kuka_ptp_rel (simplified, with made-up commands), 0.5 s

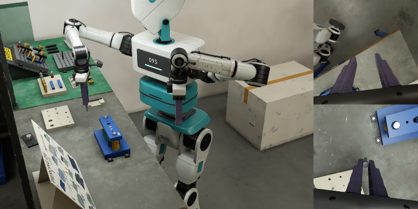R joints 120 65 -112 128 -77 87 -69, 349 -266 1013, 0 -1 -100, 78 62 -1, 13. L joints 137 65 -109 117 118 -103 0, 350 299 1136, 0 0 -100, 78 62 1, 44. Torso joints 390. Base. Camera 1433 1108 1994, -66 -56 -51, -64 77 -2

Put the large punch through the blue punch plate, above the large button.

R: PTP_REL {A1 0.31, A2 -21.29, A3 4.89, A4 -5.69, A5 7.55, A6 -4.23, A7 13.80}
R: GRIP(0.0)
L: PTP_REL {A1 -0.04, A2 0.01, A3 -0.02, A4 0.04, A5 -0.04, A6 0.05, A7 0.01}
